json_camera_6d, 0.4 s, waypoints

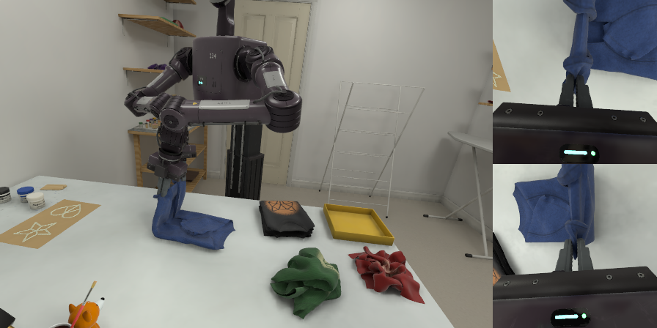R -242 51 936, 4 100 5, -97 2 26, 8. L -273 90 818, -30 86 40, 92 38 -13, 4. Base. Camera 548, 7 -94 -34
{"right": {"position": [-0.242, 0.051, 0.936], "rotation": [-0.254, 0.062, -0.965, -0.967, 0.021, 0.256], "gripper": 0.008}, "left": {"position": [-0.273, 0.090, 0.818], "rotation": [0.260, -0.329, 0.908, 0.916, 0.380, -0.125], "gripper": 0.004}, "base": [0.000, 0.000, 0.000]}

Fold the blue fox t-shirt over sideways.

{"right": {"position": [-0.201, 0.085, 0.937], "rotation": [-0.255, 0.062, -0.965, -0.966, 0.030, 0.257], "gripper": 0.007}, "left": {"position": [-0.232, 0.122, 0.817], "rotation": [0.262, -0.335, 0.905, 0.923, 0.362, -0.132], "gripper": 0.000}, "base": [0.000, 0.000, -0.001]}
